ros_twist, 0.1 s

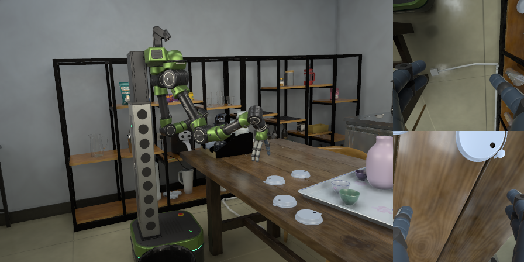R 425 -620 869, 0 1 -100, -86 -51 -1, 126, tips 0 -75 146, 12 73 146, -12 74 146. L 444 389 784, 0 0 -100, 17 98 0, 88, tips 0 53 146, 12 -52 147, -12 -52 147. Base. Camera -363 -1942 1276, 31 94 -17, 95 -32 -5

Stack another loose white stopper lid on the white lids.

right_twist: {linear: {x: 0.013, y: -0.219, z: -0.038}, angular: {x: -0.01, y: 0.00, z: -0.17}}
right_gripper: {position: 0.126}
right_thumb: {thumb_x: 0.000, thumb_y: 0.000, thumb_z: 0.000}
right_index: {index_x: 0.000, index_y: 0.000, index_z: 0.000}
right_middle: {middle_x: 0.000, middle_y: 0.000, middle_z: 0.000}
left_twist: {linear: {x: 0.000, y: 0.000, z: 0.000}, angular: {x: 0.00, y: 0.00, z: 0.00}}
left_gripper: {position: 0.089}
left_thumb: {thumb_x: 0.000, thumb_y: 0.000, thumb_z: 0.000}
left_index: {index_x: 0.000, index_y: 0.000, index_z: 0.000}
left_middle: {middle_x: 0.000, middle_y: 0.000, middle_z: 0.000}
cmd_vel: {linear: {x: 0.000, y: 0.000}, angular: {z: 0.00}}
